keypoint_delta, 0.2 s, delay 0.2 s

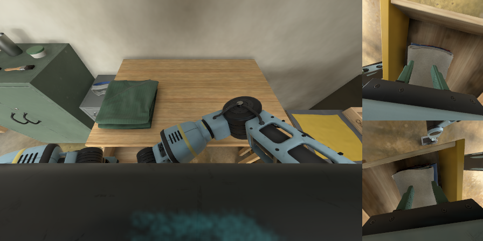R -100 596 70, -1 99 -12, 1 -12 -99, 45. L -288 599 69, 1 99 -13, 0 13 99, 45. Base. Head 0 57. Camera 1354, 0 84 54, 100 0 0

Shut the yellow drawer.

R500465527502500498501499498 L501465527500500497500499498 B500500500
